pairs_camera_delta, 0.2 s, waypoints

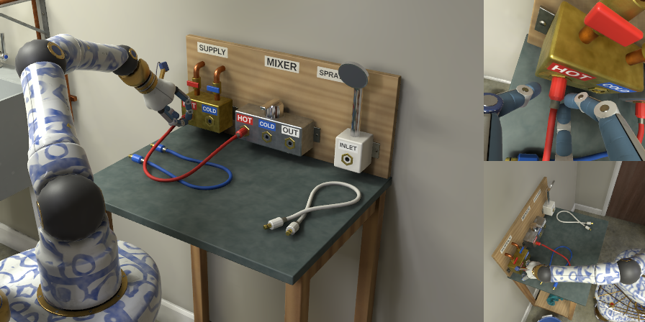R -154 -116 1749, 54 51 67, 66 23 -71, 23, tips 0 -41 147, 7 4 146, -8 4 147. Base. Camera 763, -1 -89 -46

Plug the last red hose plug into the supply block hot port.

position x=-5 y=-10 z=-32 rotation rx=-0.1 ry=-0.2 rz=+0.4 grip=-1 thumb thumb_x=+0 thumb_y=+0 thumb_z=+0 index index_x=+0 index_y=-1 index_z=+1 middle middle_x=+1 middle_y=+0 middle_z=+0 | base forward=+0 left=+0 turn_left=+0.0
